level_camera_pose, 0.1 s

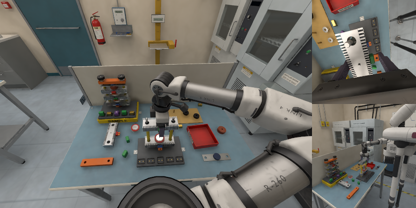R 21 431 308, 0 100 0, 5 0 -100, 81. Base. Camera 646, 0 69 72, 100 0 0
R505608327500600500505500400081 B500500500

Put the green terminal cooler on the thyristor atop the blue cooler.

R505609327500600500505500400068
